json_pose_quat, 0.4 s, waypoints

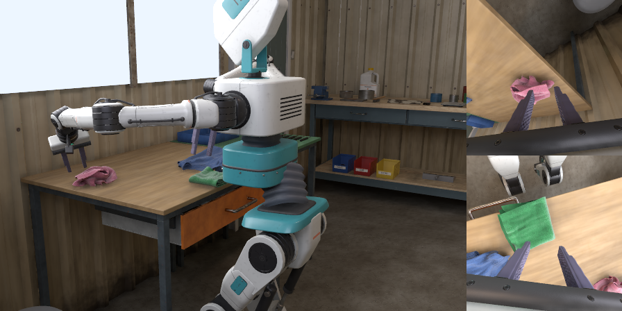R 364 -106 921, 11 18 -98, 41 89 21, 61. L 665 258 903, 42 -48 -77, 56 81 -21, 44. Base. Camera -670 1351 1303, 51 -83 -22, -85 -52 0
{"right": {"position": [0.364, -0.106, 0.921], "rotation": [0.033, 0.215, 0.971, 0.100], "gripper": 0.061}, "left": {"position": [0.665, 0.258, 0.903], "rotation": [0.281, 0.247, 0.908, -0.190], "gripper": 0.044}, "base": [0.000, 0.000, 0.000]}

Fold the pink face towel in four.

{"right": {"position": [0.376, -0.098, 0.929], "rotation": [0.037, 0.275, 0.953, 0.125]}, "left": {"position": [0.672, 0.260, 0.884], "rotation": [0.251, 0.058, 0.906, -0.337], "gripper": 0.041}}
